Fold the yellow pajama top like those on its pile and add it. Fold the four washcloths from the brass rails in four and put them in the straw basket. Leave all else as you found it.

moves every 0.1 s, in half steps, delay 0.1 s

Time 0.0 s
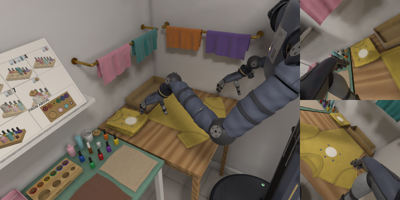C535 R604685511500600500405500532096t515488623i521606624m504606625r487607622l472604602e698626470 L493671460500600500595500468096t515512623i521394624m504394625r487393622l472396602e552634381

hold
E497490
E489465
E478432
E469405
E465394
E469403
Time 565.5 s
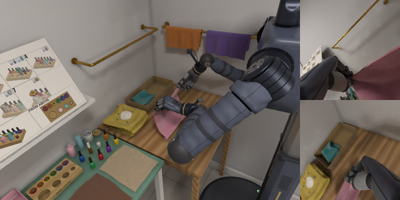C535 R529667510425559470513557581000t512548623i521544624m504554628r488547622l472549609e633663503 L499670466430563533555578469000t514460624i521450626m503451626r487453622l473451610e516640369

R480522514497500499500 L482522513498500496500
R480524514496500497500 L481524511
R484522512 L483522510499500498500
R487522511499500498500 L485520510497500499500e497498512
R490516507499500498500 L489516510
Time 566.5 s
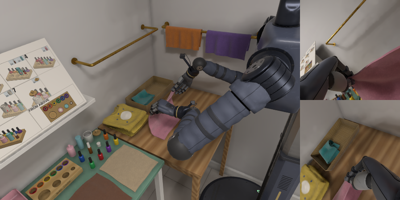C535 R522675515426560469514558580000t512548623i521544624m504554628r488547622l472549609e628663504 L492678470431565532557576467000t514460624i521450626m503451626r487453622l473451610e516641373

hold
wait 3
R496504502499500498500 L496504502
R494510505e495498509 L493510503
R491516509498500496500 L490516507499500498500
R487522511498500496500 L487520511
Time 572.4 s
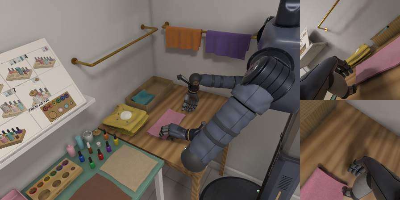C535 R539710513456582465542554573043t515518624i521575625m504576625r488576622l472578609e630664502 L507710454442577526568564463031t515476624i521430626m504430625r487429622l472427609e527650366

R489476510513498489500 L501478464501498493500e486478467
R488478508513498489500 L498476468501498493500
R488480508513500489500 L495478467501498493500
R487482506511500490500 L494478469503496492500
R487486504509500491500 L492478470502494490500
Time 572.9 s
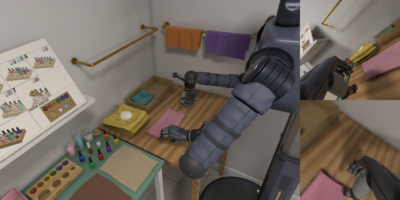C535 R537704516464590474546541579043t515518624i521575625m504576625r488576622l472578609e622662504 L508704445447581526572559464031t515476624i521430626m504430625r487429622l472427609e524644357

R487488502509502491500 L492478470502494490500
R489488501509502491500 L492478470505496491500
R487488500509502491500 L490478469504496489500
R486490498509502491500 L490476469504494489500e490472469
R483490497511502490500 L488476470502494490500e489472472
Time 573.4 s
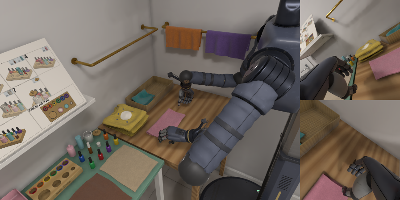C535 R534701516471594481549532581043t515518624i521575625m504576625r488576622l472578609e614661505 L506699438452584526578554469031t515476624i521430626m504430625r487429622l472427609e522639347

R484492494512502492500 L488478470502494490500e492472469
R483494493510502493500 L486478471504496489500e495470467
R483494493509502491500 L486476471505496491500e495468467
R482494491507502492500 L487476473503496492500
R483496493508502494500 L487480477503496492500
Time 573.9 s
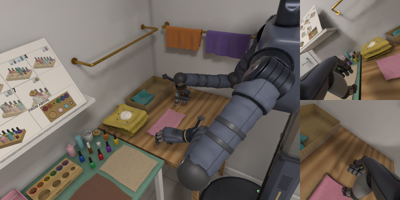C535 R530699516478597491553520583043t515518624i521575625m504576625r488576622l472578609e606659503 L503693430460587527584547474031t515476624i521430626m504430625r487429622l472427609e520631339

R488498493506500495500 L490484483501496493500
R491498495505500496500 L492488488502496495500
L495494494
hold
L500500500
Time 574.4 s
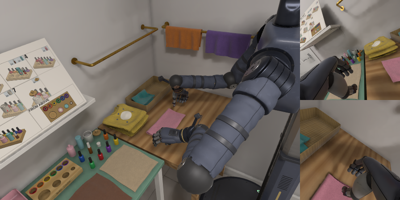C535 R527699514483599497554512583043t515518624i521575625m504576625r488576622l472578609e600658501 L501689425464589527588542478031t515476624i521430626m504430625r487429622l472427609e520626334

hold
R500502500
R499504498
R497508495
R497512493
R496516491
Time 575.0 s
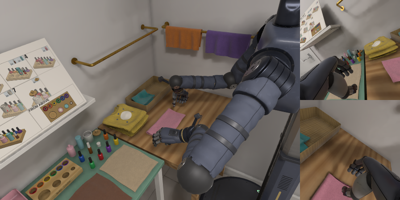C535 R526699514483599496554512583043t515518624i521575625m504576625r488576622l472578609e600658501 L500689425464589527588542479031t515476624i521430626m504430625r487429622l472427609e520626334

R494520492
R494522492
R496524491
R496524491e496500497
R497524495
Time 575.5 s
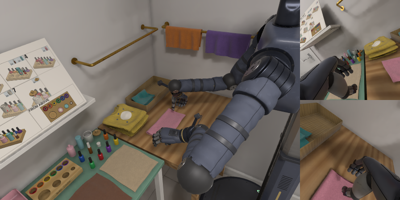C535 R525705511483599496554512583043t515518624i521575625m504576625r488576622l472578609e599658498 L500689425464589527588542478031t515476624i521430626m504430625r487429622l472427609e520626334

R498522496
R499522498
R499522498
R500522500
R500520500
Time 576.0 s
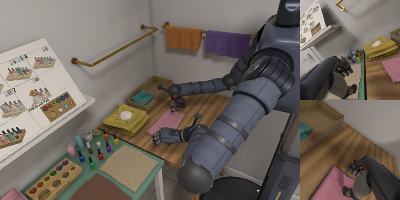C535 R524711510483599496554512583043t515518624i521575625m504576625r488576622l472578609e599659497 L501689425464589527588542478031t515476624i521430626m504430625r487429622l472427609e520626334

R500516500
R500512500
R500510500
R502508499
Rm500500501 L500500500
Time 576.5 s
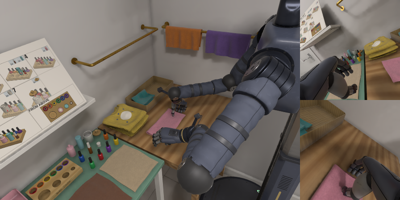C535 R524715510483599497554512583042t515518624i521575625m504575624r488576622l472578609e598659496 L501689425464589527588542479031t515476624i521430626m504430625r487429622l472427609e520626334

R499508498500500500500
Rm500500502
hold
hold
Rt500505500i500495500m500496501r500495500l500495500
hold
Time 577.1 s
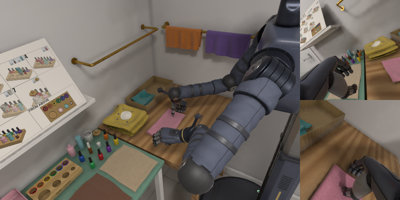C535 R524715510483599498554511583042t515518624i521575625m504575625r488576622l472578609e598659496 L501689425464589527588542479031t515476624i521430626m504430625r487429622l472427609e520626334

Rt500505500i500495500r500495500l500495500
Rt500505500i500495500m500496501r500495500l500495500
Ri500495500r500495500l500495500
Rt500505500i500494500m500496501r500495500l500495500
Rt500505500i500494500m500496501r500495500l500495500
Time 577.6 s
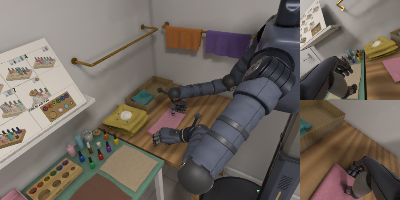C535 R524715510483599497554511583029t515524625i521567626m504569625r488567622l472570609e598659496 L501689425464589527588542479031t515476624i521430626m504430625r487429622l472427609e520626334

Rt500506500i500494500m500496501r500495500l500495500
Rt500506500i500494500m500496501r500495500l500495500
Rt500507499i500494499m500496500r500495500l500495500
Rt500507499i500493499m500496500r500495500l500495500
Rt500507499m500496500r500495500l501495500
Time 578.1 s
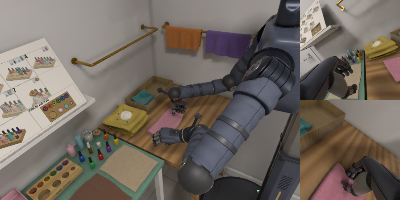C535 R524715510483598497554512583017t515529625i521558626m504562625r488559622l472562609e598659496 L501689425464589527588542479031t515476624i521430626m504430625r487429622l472427609e520626334

R503506501t500502499i500495500m500496500r500495500l501495500
Ri500495500m500496500r500495500l500495500
Ri500494499m500495500r500494500l500495500
Ri500493498m500495500r500494500l500495500
Rt499502500m500495500l500495500
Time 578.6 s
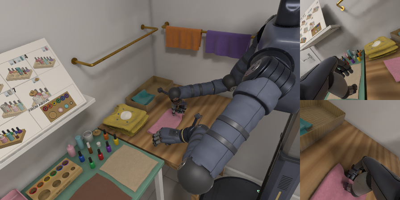C535 R524715510483598497554512583011t516528625i522553626m504557625r488552622l472554609e598659496 L501689425464589527588542479031t515476624i521430626m504430625r487429622l472427609e520626334

Ri499495499m500495500
Rm500495500
Rm500494499
Rt500506499i500499500m500498499
Rt501522494i499491497m501495497
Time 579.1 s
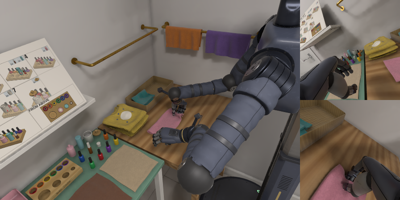C535 R524715510483598497554512583008t516527625i521549625m504551626r488548622l472549609e599659496 L501689425464589527588542478031t515476624i521430626m504430625r487429622l472427609e520626334

Rt503538485i498483492m501491495
Rt505547477i497477488m501487493
hold
Rt505543477i497476487
Rm499487494
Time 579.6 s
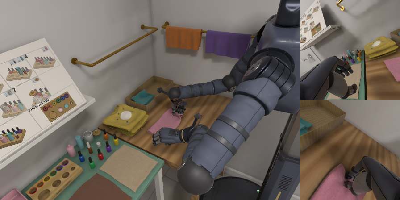C535 R524715510483598497554512583001t516533624i521548625m506550625r488548622l472549609e598659496 L501689425464589527588542479031t515476624i521430626m504430625r487429622l472427609e520626334

hold
Rt505543477
Rt505544476m499487493
hold
R503508501
Rm501487493
R503508501
hold
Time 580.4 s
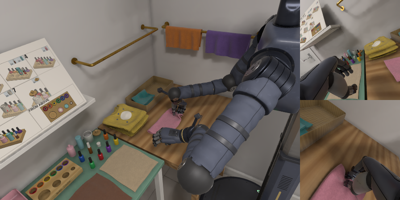C535 R524715510482598497554512583000t516534624i521548625m504549625r488547622l472549609e598659496 L501689425464589527588542479031t515476624i521430626m504430625r487429622l472427609e520626334

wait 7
R502500499500500500500
R501490497498500501500
R497478495497500504500t505544476m502487493
R494464492495500504500t504541479i497477488m502488494
R493456490496500506500t503534485i497481491m502490495
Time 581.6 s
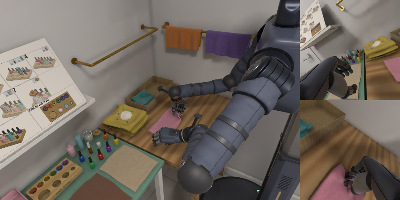C535 R524712509481598495554515583000t516534624i521549625m503548625r488547622l472549609e599659496 L500689425464589527588542478031t515476624i521430626m504430625r487429622l472427609e520626334

R492452488496498506500t502527490i498485493m502492496
R493452486495496507500t501523492i498487495m501493497e503498510
R491450486493496508500
R489452487494494510500i499486494
R487452486494490510500
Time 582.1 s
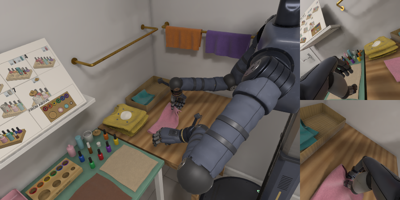C535 R521699505474596490550522583000t516534625i519550625m505548626r488547622l472549609e600659498 L500689425464589527588542478031t515476624i521430626m504430625r487429622l472427609e520626334

R486454485492488511500
R484452485492486511500
R483452488492488511500
R485452492492488511500t500524491e496492515
R489452496492488511500e497488530
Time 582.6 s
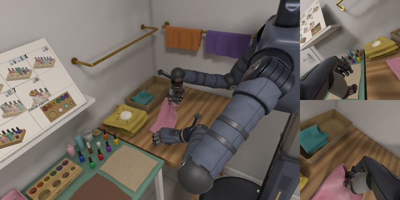C535 R517686501467592480538533586000t517534625i521550625m505548626r488547622l472549609e599658499 L500689425464589527588542478031t515476624i521430626m504430625r487429622l472427609e520626334

R493452503492486511500e498486543
R494452505491486509500e497482546
R495450507493488508500e496478546
R495452507493488508500e497476546
R495458504493488508500e498478543
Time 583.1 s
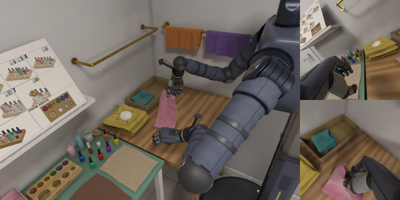C535 R515673502462588470525541588000t518534625i521550625m505548626r488547622l472549609e598654509 L500689425464589527588542478031t515476624i521430626m504430625r487429622l472427609e520626334

R495466504495492507500e496484529
R497478504497494504500e498492514
R498488501
R500496500
hold
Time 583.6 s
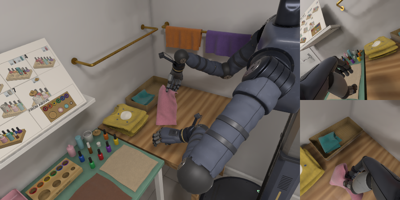C535 R514666502461585465518545588000t518534625i521549625m505548626r488547622l472549609e597650516 L501689425464589527588542478031t515476624i521430626m504430625r487429622l472427609e520626334

hold
hold
hold
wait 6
R498498501500496500500
R493496503504490498500e493498499
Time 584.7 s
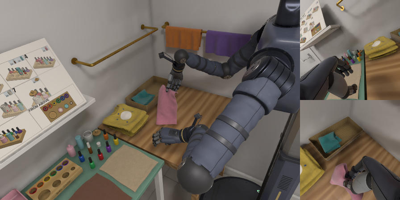C535 R514666502461585465518545588000t518534625i521549625m505548626r488547622l472549609e597650516 L500689425464589527588542478031t515476624i521430626m504430625r487429622l472427609e520626334

R487492506510484497500e487496495
R484490508513480496500e484494494
R481486511518474496500e482492495
R482484518520468495500e483492497
R480480523524462495500e486494498
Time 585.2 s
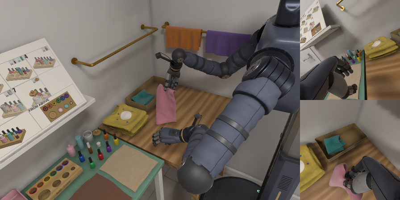C535 R511665504469589467505536593000t518534625i521550625m505548626r488547622l472549609e594649515 L500689425464589527588542479031t515476624i521430626m504430625r487429622l472427609e520626334

R480476532530458499500e493496499
R483474539536456501500e503500501
R487474546538454502500t499526490i498485494m499493496e514508502
R493472554540452505500e527516500
R497470563541452511500e543524497
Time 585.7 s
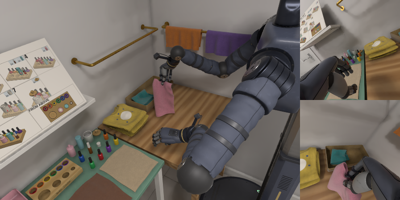C535 R506659514481597485469508595000t519534625i522550626m504547626r488547622l472549609e593648515 L500689425464589527588542479031t515476624i521430626m504430625r487429622l472427609e520626334

R505470571541454516500t499530488i495484493m502493496e556530493
R512472576540458519500t500533485i495483492m502493496e562534486
R519472582538462519500t501537482i495481490m501492495e565534478
R524472582536470520500t502540479i496478488m500490494e560532473
R529474579533478522500t503542475i496474486m500489493e553528472
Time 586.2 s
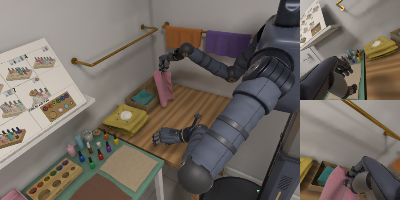C535 R507651534469594510436471571000t519536625i521550625m505546625r488547622l472549609e607656512 L501689425464589527588542478031t515476624i521430626m504430625r487429622l472427609e520626334

R534476575527484520500e544524472
R535478570524490517500t502539478i496475487m500490494e534516475
R534480561519496516500t501535482i497477489m500491495e525512477
R531484552515500513500t499528487i497482491m500493496e517510481
R527486543511500510500t498521492i498485494m499495497e513506485
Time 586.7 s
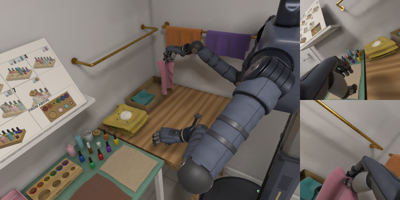C535 R515644554451583527435445552000t519537624i522551626m505546625r488547622l472549609e617661506 L500689425464589527588542479031t515476624i521430626m504430625r487429622l472427609e520626334

R521490530510500506500e508504489
R512496516
hold
R501498502t497523491i494487494
R500498500500502500500i494488495
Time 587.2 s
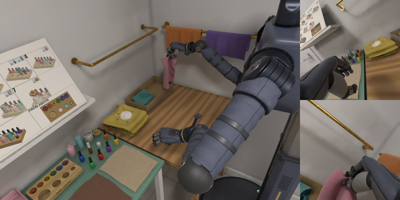C535 R520642562447579532438439548000t520535625i526549625m503545624r488547622l472549609e620662504 L501689425464589527588542478031t515476624i521430626m504430625r487429622l472427609e520626334

hold
Ri495488495
Ri497486494
hold
hold
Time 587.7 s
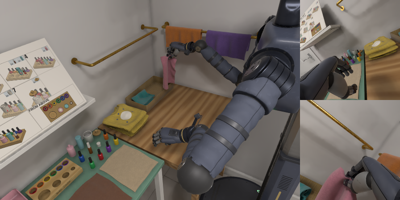C535 R520641562448579533438439549000t518536625i521550625m503544624r488547622l472549609e619662503 L501689425464589527588542478031t515476624i521430626m504430625r487429622l472427609e520626334

hold
hold
hold
hold
hold
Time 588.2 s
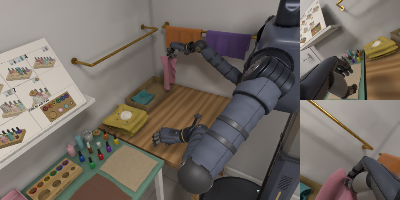C535 R519641562448579533438439549000t517536625i517551625m503544624r488547622l472549609e619662503 L500689425464589527588542478031t515476624i521430626m504430625r487429622l472427609e520626334

hold
hold
hold
hold
hold
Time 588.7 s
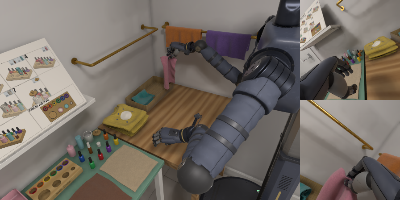C535 R520641562448579533438439549000t517536625i517551625m503544624r488547622l472549609e619662503 L500689425464589527588542478031t515476624i521430626m504430625r487429622l472427609e520626334

hold
hold
hold
hold
hold
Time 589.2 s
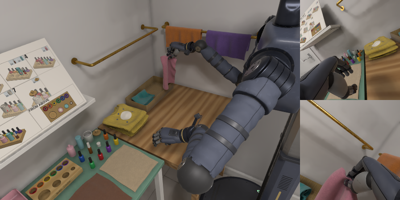C535 R520642562448579533438439549000t517536625i517551625m503544624r488547622l472549609e619662503 L500689425464589527588542478031t515476624i521430626m504430625r487429622l472427609e520626334

hold
hold
hold
hold
hold
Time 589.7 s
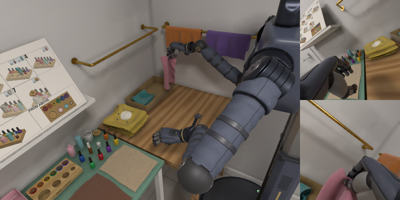C535 R520642562448579533438439549000t517536625i517551625m503544624r488547622l472549609e619662503 L501689425464589527588542478031t515476624i521430626m504430625r487429622l472427609e520626334

hold
hold
hold
hold
hold
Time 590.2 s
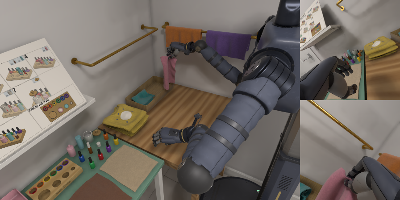C535 R520642562448579533438439549000t517536625i517551625m503544624r488547622l472549609e619662503 L501689425464589527588542478031t515476624i521430626m504430625r487429622l472427609e520626334

hold
hold
hold
hold
hold
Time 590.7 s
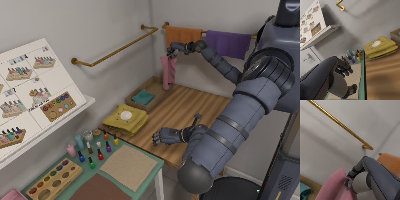C535 R520642562448579533438439549000t517536625i517551625m503544624r488547622l472549609e619662503 L501689425464589527588542478031t515476624i521430626m504430625r487429622l472427609e520626334

hold
hold
hold
hold
hold
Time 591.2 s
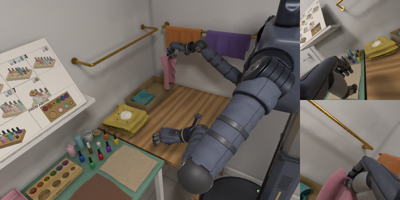C535 R520642562448579533438439549000t517536625i517551625m503544624r488547622l472549609e619662503 L501689425464589527588542478031t515476624i521430626m504430625r487429622l472427609e520626334

hold
hold
hold
hold
hold
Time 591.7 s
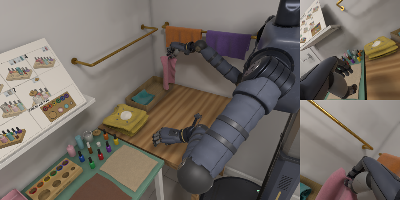C535 R520642562448579533438439549000t517536625i517551625m503544624r488547622l472549609e619662503 L501689425464589527588542478031t515476624i521430626m504430625r487429622l472427609e520626334

hold
hold
hold
hold
hold
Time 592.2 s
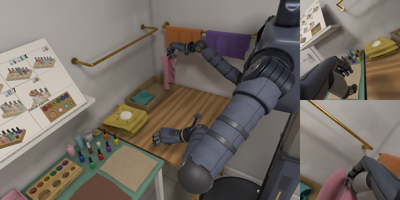C535 R520642562448579533438439549000t517536625i517551625m503544624r488547622l472549609e619662503 L501689425464589527588542478031t515476624i521430626m504430625r487429622l472427609e520626334

hold
hold
L500504500
R500498500e495508504 L500510500e498510501
Re491518509 L500520500e498520501
